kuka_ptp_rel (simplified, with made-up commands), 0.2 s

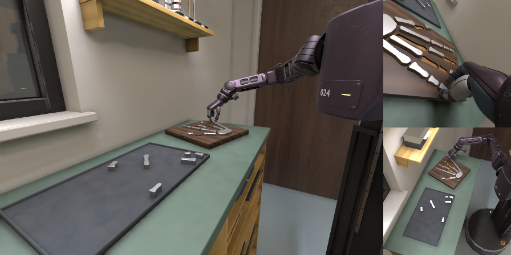R joints 115 109 -126 87 110 -47 -47, 332 -533 37, 4 1 -100, 97 25 4, 3, tips 13 28 105, 13 50 106, 5 37 58, -8 35 52, -18 34 47. Torso joints 630. Base. Camera 456 416 260, -1 -97 -26, -100 1 -2

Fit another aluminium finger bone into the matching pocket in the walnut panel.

PTP_REL {A1 -0.16, A2 0.06, A3 0.52, A4 0.17, A5 -0.21, A6 -0.31, A7 0.28}
GRIP(20.1)
SET_thumb({thumb_x -1.1, thumb_y -10.2, thumb_z 0.0})
SET_index({index_x -0.8, index_y 8.9, index_z -1.0})
SET_middle({middle_x 0.1, middle_y 0.1, middle_z 1.3})
SET_ring({ring_x 0.0, ring_y -0.1, ring_z 2.2})
